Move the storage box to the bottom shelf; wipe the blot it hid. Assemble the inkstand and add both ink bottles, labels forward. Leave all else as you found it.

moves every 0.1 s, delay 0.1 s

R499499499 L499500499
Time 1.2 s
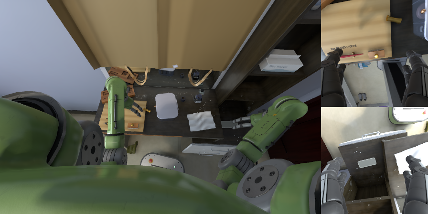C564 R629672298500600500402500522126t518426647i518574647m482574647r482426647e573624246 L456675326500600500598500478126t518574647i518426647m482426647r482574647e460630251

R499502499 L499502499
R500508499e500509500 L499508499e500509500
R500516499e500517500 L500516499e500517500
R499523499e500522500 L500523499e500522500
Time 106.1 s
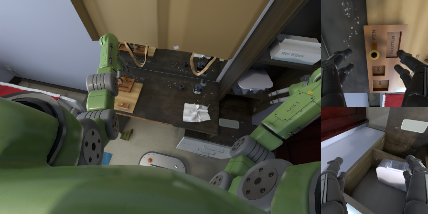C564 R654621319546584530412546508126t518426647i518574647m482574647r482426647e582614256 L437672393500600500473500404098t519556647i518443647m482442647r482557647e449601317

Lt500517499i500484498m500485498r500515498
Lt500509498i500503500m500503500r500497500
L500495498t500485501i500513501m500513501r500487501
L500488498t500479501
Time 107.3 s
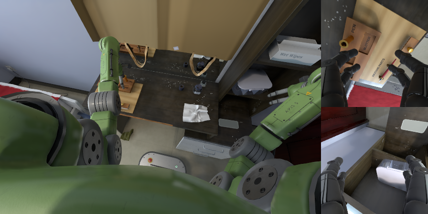C564 R654623319546584530412546508126t518426647i518574647m482574647r482426647e581615256 L439664368489599494529498404070t519547647i518461647m482463647r482537647e454606295

L504508454496469506500t500491500i500511500m500505500r500495500
L504508454496470506500t500490500i500505500m500505500r500495500e505507472
L504507458497472506500t500488500i500504500m500503500r500497500e504512475
L504506463497474505500t500497500i500506499m500506499r500494499e503511479
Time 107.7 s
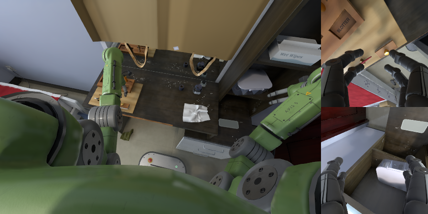C564 R654622319546584530412546508126t518426647i518574647m482574647r482426647e582615256 L441666349485598485566499425048t519534647i518470647m482470647r482530647e457608282

Re501499501 L503503473498480504500t500488497i500523494m500522494r500478494e502507486
L502502483498488503500t500497500i500501500m500501500r500499500e501503492
L501501492498494501500t500489498i500510497m500510497r500490497e501500498
Lt500502502i500489503m500489503r500511503
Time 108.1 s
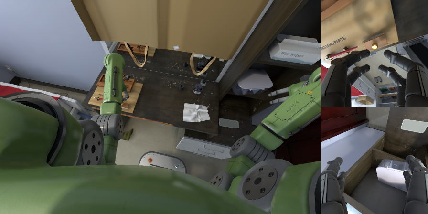C564 R654621319546584530412546508126t518426647i518574647m482574647r482426647e582614256 L442667342484597480580501440030t519527646i518481645m482481645r482519645e457609277

Lt500502501
L499500499500500500500i500491502r500509502
hold
L499502498500498500500
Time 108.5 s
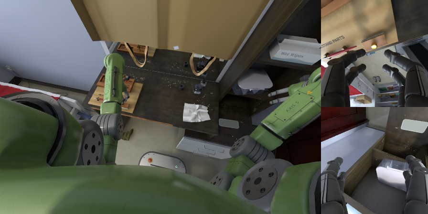C564 R654621319546584530412546508126t518426647i518574647m482574647r482426647e582614256 L442667341484597479580500441039t519528647i518473647m482473647r482527647e457609277

L499506497500495500500
L498512496500489500500
L496517495500486500500
L496521493500488500500
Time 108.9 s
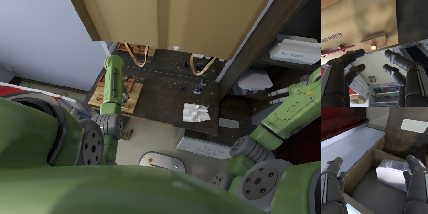C564 R654621319546584530412546508126t518426647i518574647m482574647r482426647e582614256 L441671340487597477587500450040t519528647i518472647m482472647r482528647e457610277

L496523493501493500500
L497520494501497500500
L498513496
L499506497
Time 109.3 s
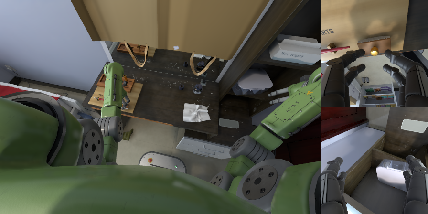C564 R654621319546584530412546508126t518426647i518574647m482574647r482426647e582614256 L440680338489597477591500458040t519528647i518472647m482472647r482528647e456613276

hold
L500500499
Le499505502
hold
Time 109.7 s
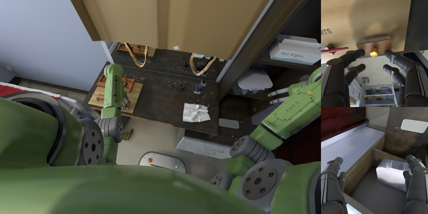C564 R654621319546584530412546508126t518426647i518574647m482574647r482426647e582614256 L440681337489597477591501458040t519528647i518472647m482472647r482528647e456614276

hold
hold
hold
L499500500
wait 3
Lt500485500i500511501m500511501r500490501
hold
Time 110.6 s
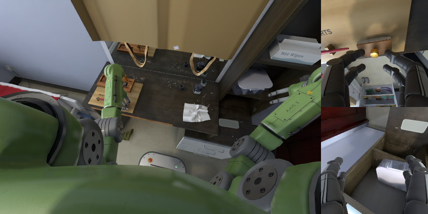C564 R654621319546584530412546508126t518426647i518574647m482574647r482426647e582614256 L440681338489597477591501458040t519528647i518472647m482472647r482528647e456615276

Li500511500m500512500r500489500
Li500508499m500508499r500491499
Li500506499m500505499
Lt500498499i500509498
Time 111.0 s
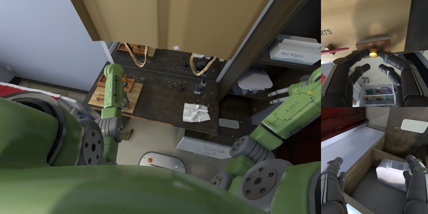C564 R654621319546584530412546508126t518426647i518574647m482574647r482426647e582614256 L440681338489597477591501458015t519514647i518483648m482485647r482515647e456615276

Lt499497499i500512497
Lt499495499i500514496
Lt499493498i500515494
Lt500491497i500515493
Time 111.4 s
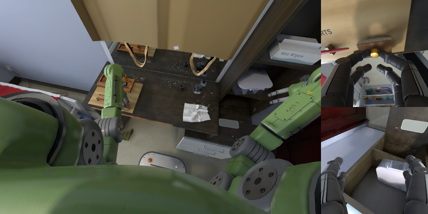C564 R654621319546584530412546508126t518426647i518574647m482574647r482426647e582614256 L440681338489597477591501458013t518515647i518486648m482486647r482513647e456615276

Lt501488495i500514494
hold
L499499499
L499494499
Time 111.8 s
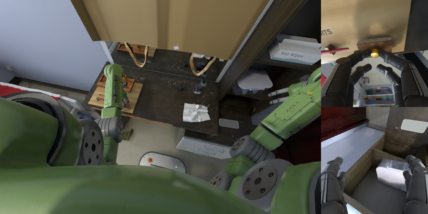C564 R654621319546584530412546508126t518426647i518574647m482574647r482426647e582614256 L440681338489597477591500458012t518515647i518487647m482487647r482513647e456615276

L499488501
L499482512
L497478525
L495481540
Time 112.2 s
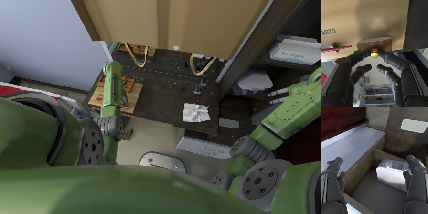C564 R654621319546584530412546508126t518426647i518574647m482574647r482426647e582614256 L439675341489597477591501458013t519515647i518486647m482487647r482513647e456611281

L494487550
L494490556
L494491555
L495496546
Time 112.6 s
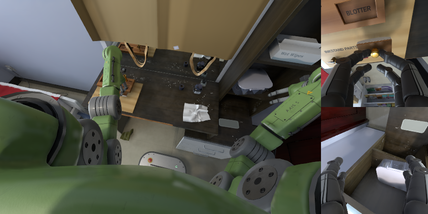C564 R654621319546584530412546508126t518426647i518574647m482574647r482426647e582614256 L437671360489596476591500458013t519515647i518486647m482487647r482513647e454605298

L496502534502501500500
L498508519
L499511507
L500508500
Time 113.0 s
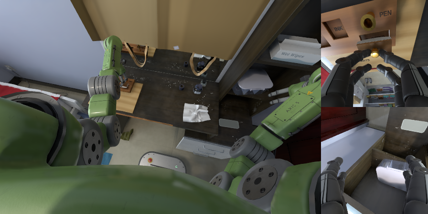C564 R654621319546584530412546508126t518426647i518574647m482574647r482426647e582614255 L436671375489596476591500458013t519515647i518486647m482487647r482513647e452600313

hold
hold
hold
L500501500499500500500
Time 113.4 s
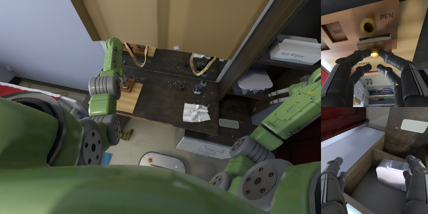C564 R654621319546584530412546508126t518426647i518574647m482574647r482426647e582614256 L436673375489597477591500458013t519515647i518486647m482487647r482513647e452601314

L500502500498499501500
L500505500
L500507499499499500500
L500507499
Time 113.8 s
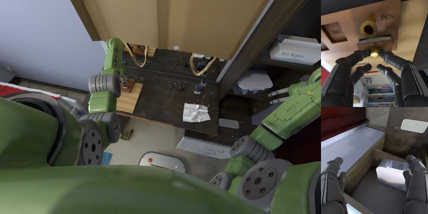C564 R654621319546584530412546508126t518426647i518574647m482574647r482426647e582614256 L436675375488596475591500458013t519515647i518486647m482487647r482513647e452601315

L500505499
L500503499
Lt500497499i500501499
Lt499496499
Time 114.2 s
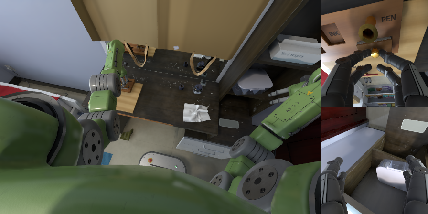C564 R654621319546584530412546508126t518426647i518574647m482574647r482426647e581614256 L436677376489596474591500459013t519515647i518486647m482487647r482513647e452601317

Lt499494498i500502498
Lt500507499i500492499m500489500r500511500
Lt501516498i500490499
Lt501514497i500489500
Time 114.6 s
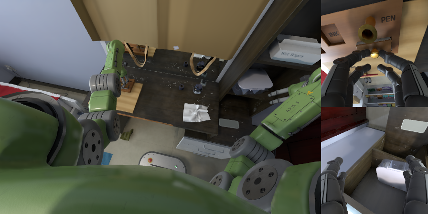C564 R654621319546584530412546508126t518426647i518574647m482574647r482426647e581614256 L436678376489596474591500459019t518518647i518482646m482482647r482517647e452601316

Lt501511499
Lt500500501i500498501r500502500
Lt500497502i500501501
Li500502501
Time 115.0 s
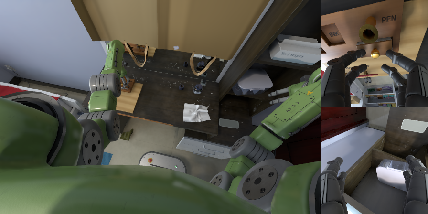C564 R654621319546584530412546508126t518426647i518574647m482574647r482426647e582614256 L436678376489596474591500459039t519530646i518474647m482476647r482524647e452601316

Lt500497501i500504501
Li500505500
Li500505500
Li500504499
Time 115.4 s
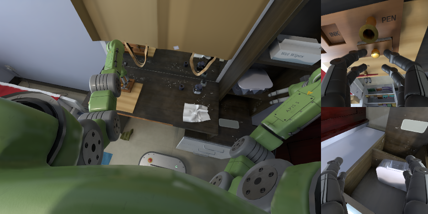C564 R654621319546584530412546508126t518426647i518574647m482574647r482426647e582614256 L436677376489596475591500459032t519526647i518478647m482476647r482524647e452601316

Li500501499
Li500497499
Lt499501500i500494500m500498500r500502500
Lt499506499i500489500m500493499r500507500
Lt500512500i500485501m500487500r500513500
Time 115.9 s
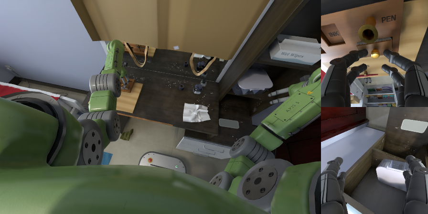C564 R654621319546584530412546508126t518426647i518574647m482574647r482426647e582614256 L436678376489596474591500459032t519526647i518478646m482475647r482525647e452601316

Lt500516500i500479500m500483500r500517500
Lt500517500i500474499m500481500r500518500
Lt500518500i500469497m500481500r500519500
Lt500519500i500477499m500481500r500519500
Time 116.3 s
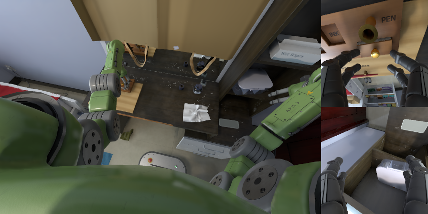C564 R654621319546584530412546508126t518426647i518574647m482574647r482426647e582614256 L436678376489596474591500459076t518545647i518453647m482456647r482544647e452601316

Lt500516500i500485500m500482500r500519500
Lt500517499i500489501m500483499r500517499
Lt500515499i500488499m500483498r500517498
L500496499t500495501i500511500m500508499r500492499
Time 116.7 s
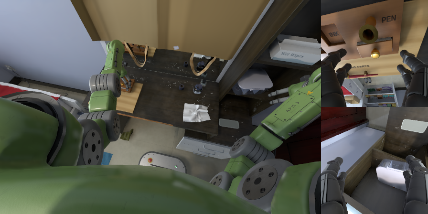C564 R654621319546584530412546508126t518426647i518574647m482574647r482426647e582614256 L436678376489596474591500459115t518564647i518432646m482436647r482564647e452601316

L500490500t500479500i500514501m500512500r500488500
L499481500500503500500t500482499
L496472498501508499500t500492499i500510500m500509500r500491500
L489475491502516497500i500512500m500512500r500488500
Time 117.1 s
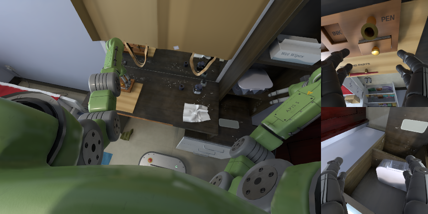C564 R654621319546584530412546508126t518426647i518574647m482574647r482426647e582614255 L435672376488596475590500456094t518552647i518442647m482443647r482557647e452599315

L481488483502525495500t500499500i500511500m500512500r500488500
L476500478502531494500t500497500i500512500m500512500r500488500
L474505476503533493500t500494500i500512500m500512500r500488500
L473505476503533493500t500492500i500512500m500512500r500488500
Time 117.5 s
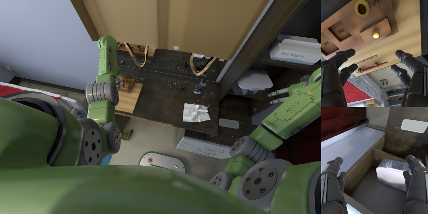C564 R654621319546584530412546508126t518426647i518574647m482574647r482426647e581614256 L429668371487598483571497430081t518551647i518454647m482455647r482545647e450604306

L473505477502533493500t500491500i500512500m500512500r500488500
L474505478502533494500t500491500i500512500m500512500r500488500
L475505477503533494500t500490500i500511500m500505500r500495500
L475504478503532494500t500488500i500505500m500505500r500495500
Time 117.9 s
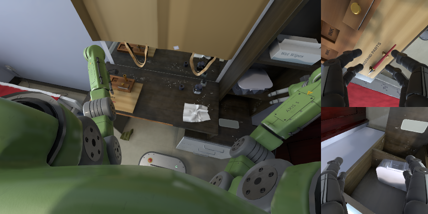C564 R654621319546584530412546508126t518426647i518574647m482574647r482426647e582614256 L418670362491599492530495405057t518541647i518468647m482469647r482531647e446612293

L476504479503531494500t500488500i500504500m500504500r500496500
L480503482502525495500t500496499i500508498m500509498r500491498
L486502488501517497500t500486495i500524492m500524492r500476492
L493501494501510499500t500497499i500503499m500503499r500497499
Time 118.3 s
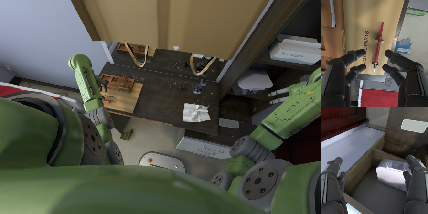C564 R654621319546584530412546508126t518426647i518574647m482574647r482426647e582614256 L408672353498600500486499401037t518528647i518475646m482475646r482525646e443617285

Lt500487497i500511496m500512496r500488496e497520503
Lt500504502i500487504m500487504r500513504
L500499499t500504502r500510503
Le497518505
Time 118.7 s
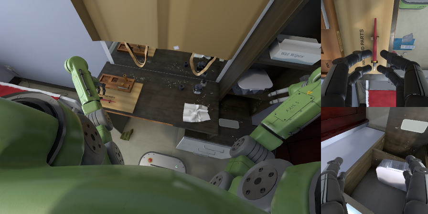C564 R654621319546584530412546508126t518426647i518574647m482574647r482426647e582614256 L406672352499600501478500403016t518518644i518486643m482487643r482514643e442618284

hold
hold
L500504499
L501509499500500499500
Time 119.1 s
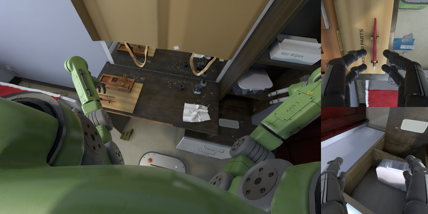C564 R654621319546584530412546508126t518426647i518574647m482574647r482426647e582614256 L406672352499600500478500403033t518525647i518476646m482475646r482524646e442618284

L501516498
L501521498
L501524498499500500500
L500522499
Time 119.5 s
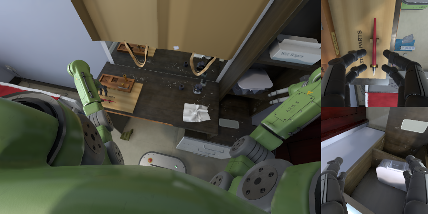C564 R654621319546584530412546508126t518426647i518574647m482574647r482426647e582614256 L407679352500600500478500402034t518525647i518475646m482475646r482525646e442620283

L500517500
L500512499
L500505499501500500500
hold
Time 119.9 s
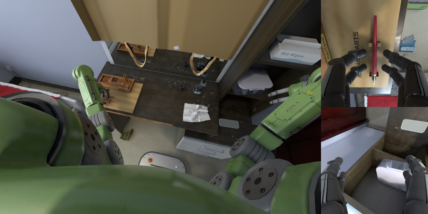C564 R654621319546584530412546508126t518426647i518574647m482574647r482426647e582614256 L407687352500600499478499403034t518525647i518475646m482475646r482525646e442623284

hold
L500500499
L500501499
hold
